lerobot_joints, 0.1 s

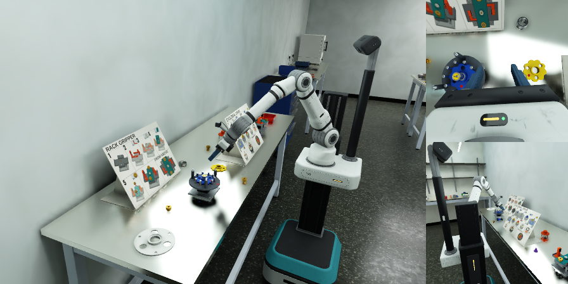R joints 38 32 96 -48 33 -100, 522 -474 141, 9 -58 -81, -99 -15 0, 63. Torso joints 484. Base. Camera 1783 133 763, -84 -41 -36, -45 89 4
{"j1.pos": 38.0, "j2.pos": 32.3, "j3.pos": 96.0, "j4.pos": -47.8, "j5.pos": 32.9, "j6.pos": -99.9, "grip.pos": 57, "t1.pos": 483.6, "forward.pos": 0.0, "left.pos": 0.0, "turn_left.pos": 0.0}

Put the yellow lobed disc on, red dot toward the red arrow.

{"j1.pos": 40.4, "j2.pos": 31.1, "j3.pos": 102.3, "j4.pos": -53.1, "j5.pos": 35.3, "j6.pos": -86.6, "grip.pos": 63, "t1.pos": 483.5, "forward.pos": -0.2, "left.pos": 0.0, "turn_left.pos": 0.0}
